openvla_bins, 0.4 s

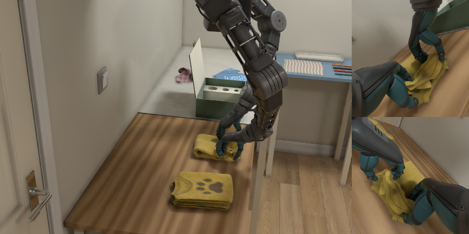R 242 102 1947, 12 89 45, -98 19 -11, 40, tips 15 20 124, 21 75 125, 4 76 125, -13 75 122. L 223 156 1846, -15 85 51, 82 40 -41, 43, tips 15 -18 125, 21 -76 125, 4 -76 126, -13 -77 121. Base. Camera 965, 2 -90 -44

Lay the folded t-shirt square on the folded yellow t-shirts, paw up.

131 129 129 125 121 142 127 128 127 128 128 129 128 128 129 128 128 129 128 128 128 128 128 128 128 123 128 129 128 128 128 128 128 128 128 128 128 128 128 128 128
